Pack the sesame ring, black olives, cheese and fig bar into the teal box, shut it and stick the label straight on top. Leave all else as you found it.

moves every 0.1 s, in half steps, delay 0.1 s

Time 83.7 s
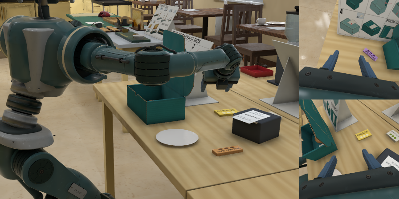C518 R563600582495568573600500506083e511562496 L457601709570568520527500404058e344571704

R578532569493490499500
R567542573492490497500
R552552579492488497500
R532562582492488497500e544526593
R518568580492490497500e535526589
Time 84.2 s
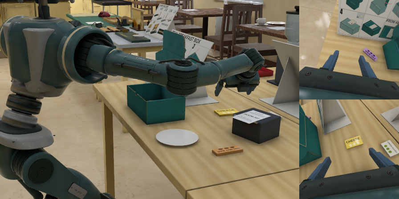C518 R581613604487573567598500518110e527573522 L457601709570568520527500404058e344571704

R508568577492490497500e525528584
R501568572494490498500e518528578
R500554558496494499500
R500536538497496498500
R501518518
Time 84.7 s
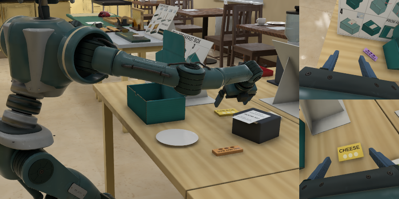C518 R581627619483576563597501525110e531579540 L457601709570568520527500404058e344572704

hold
hold
hold
R494512511
R488524518499502502500
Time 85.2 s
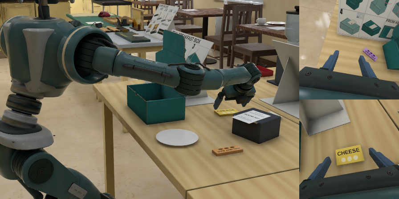C518 R581629621484576563597500525110e531580541 L457601709570568520527500404058e344571704

R489530517
R495528509
R499518504
hold
hold
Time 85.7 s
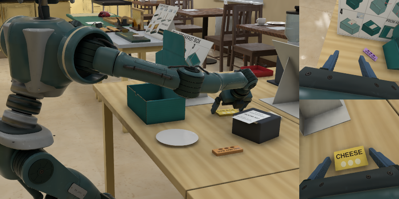C518 R580634624484576562597500525110e531582543 L457601709570568520527500404058e344571704

R500500500500500500475
hold
hold
hold
hold
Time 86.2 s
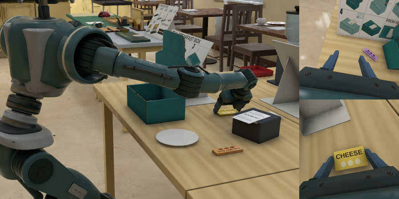C518 R580635624484576562597500525089e531582543 L457601709570568520527500404058e344571704

hold
R500496500
R500472500
R501440498
R501410498
R501394498
R500388500
